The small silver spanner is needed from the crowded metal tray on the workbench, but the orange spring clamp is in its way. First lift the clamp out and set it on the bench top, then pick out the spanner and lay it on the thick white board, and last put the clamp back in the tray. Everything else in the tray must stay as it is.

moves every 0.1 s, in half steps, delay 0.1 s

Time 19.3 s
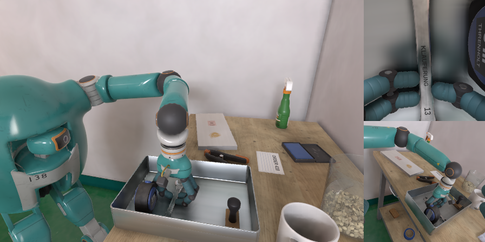C522 R408520334580529552560465428126t500425646i512574647m488574647e348568267 L490602351498600500407498537011t500516630i512487631m488489630e487538425

L500502500t500498498i500503499m500501499
Lt500495498i500504499
Lm500500499
L500502500m500501499
Lm500502499
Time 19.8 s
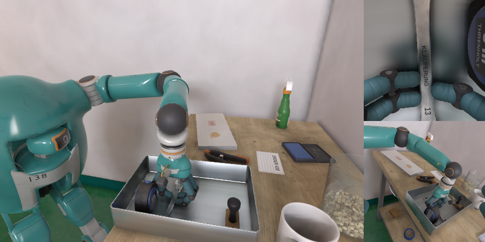C522 R408520334580529552560465428126t500425646i512574647m488574647e348568267 L490602351497600500407497537009t500515629i512488630m488490630e487538425

hold
Li500503498
hold
hold
L500498500
L500496500
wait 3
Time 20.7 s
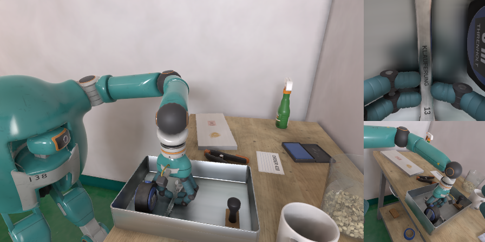C522 R408520334580529552560465428126t500425646i512574647m488574647e348568267 L490601351497600501407497537009t500515629i512488630m488490630e487538425

L500498500t500496498i500504499m500503499
hold
Lt500495498i500505498m500504498
hold
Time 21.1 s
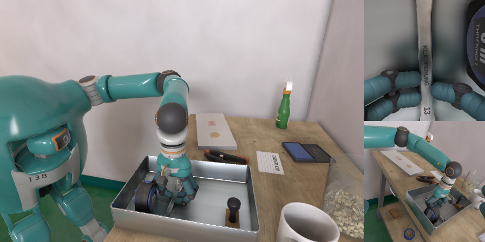C522 R408520334580529552560465428126t500425646i512574647m488574647e348568267 L490601351497600501407497537009t500515630i512489631m488490630e487538425

L500498500
L500494500
L500490500
L500482500
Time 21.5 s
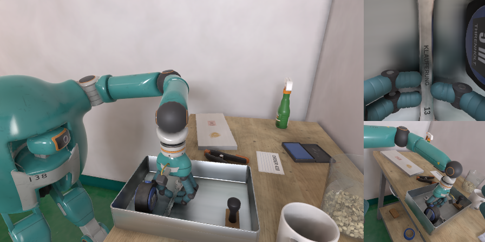C522 R408520334580529552560465428126t500425646i512574647m488574647e348568267 L490600351497600500407497537009t500515630i512489630m488490630e487537425

L500474500t500493497i500505498m500505498
L500470502
L500474502t500492495i500506497m500506497
L500486500
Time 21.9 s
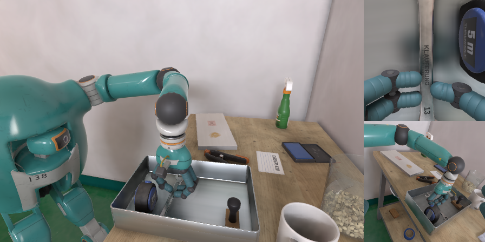C522 R408520334580529552560465428126t500425646i512574647m488574647e348568267 L490595352498600500407498537008t500515631i512489631m488490630e486535426

L500496500
Lt500491494i500507496m500507496
hold
L500496500
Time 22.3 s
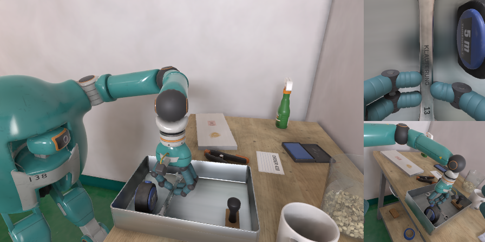C522 R408520334580529552560465428126t500425646i512574647m488574647e348568267 L490594352498600501407498537008t500515631i512489631m488490630e486534426

L500484502t500490493i500508495m500508496
L504468507
L508448521t500489492i500509495m500509495
L514430536
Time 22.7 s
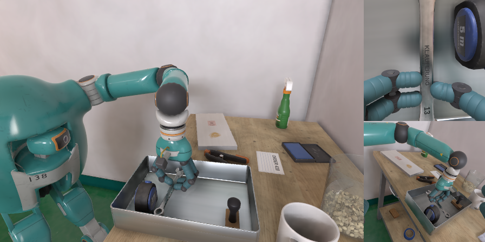C522 R408520334580529552560465428126t500425646i512574647m488574647e348568267 L491591352497600500407497537008t500515631i512490630m488490630e486533427

L520430557
L527440574500496500500
L534458585500494500500
L537474592502492500500e496484580
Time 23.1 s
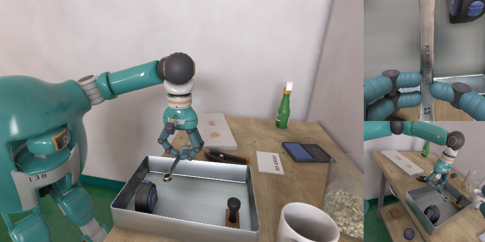C522 R408520334580529552560465428126t500425646i512574647m488574647e348568267 L496575366498600500406498535008t500515631i512490630m488490630e486527438

L536488597502490500500e493490583
L536494597500490500500t500488491e488494582
L538498596500490500500
L538500596502492500500
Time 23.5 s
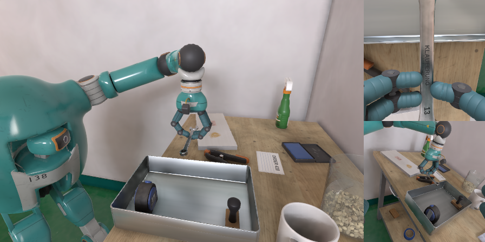C522 R408520334580529552560465428126t500425646i512574647m488574647e348568267 L505572388498600500404498529008t500515631i512490630m488490630e485524456

L538500596502492500500
L538500596500490500500
L536500597500490500500
L536500597502490500500
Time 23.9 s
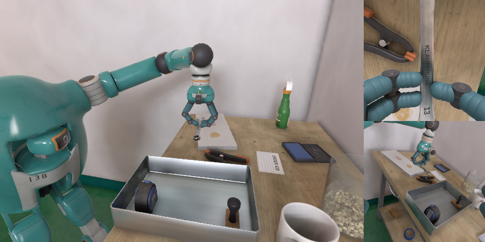C522 R408520334580529552560465428126t500425646i512574647m488574647e348568267 L513573409498600500402498522008t500515631i512490630m488490630e480525473

L538500596502492500500
L538502596500492498500
L538510594500490498500
L535522593502490500500
